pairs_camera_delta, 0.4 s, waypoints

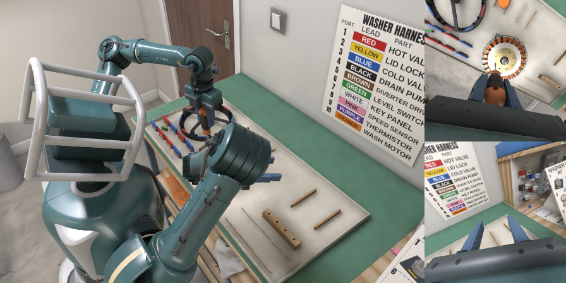R 160 71 862, 97 3 23, 15 66 -74, 52. L -20 -66 1020, 7 73 68, 75 41 -52, 33. Base. Camera 878, -7 -74 -67

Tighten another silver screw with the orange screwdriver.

R: position x=+0 y=+0 z=+0 | L: position x=-1 y=+3 z=+3 rotation rx=+2.5 ry=+33.1 rz=+30.4 grip=-33 | base forward=+0 left=+0 turn_left=+0.0
